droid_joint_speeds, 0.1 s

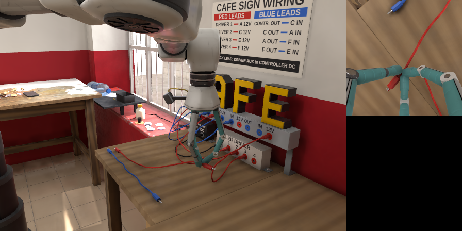R joints 100 70 -113 125 82 -76 33, 469 -334 110, 2 -1 -100, 93 38 2, 0, tips 0 -10 199, 1 2 199, -6 4 197. Torso joints 391. Base. Camera 54 -809 433, 54 78 -30, 82 -57 0

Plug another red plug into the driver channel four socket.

[-0.03, -0.28, 0.05, -0.31, 0.05, 0.04, -1.22, 0.97, 0.000, 0.000, 0.000, 0.000, 0.000, 0.000, 0.000, 0.000, 0.000, 0.002, 0.000, 0.000, 0.00]
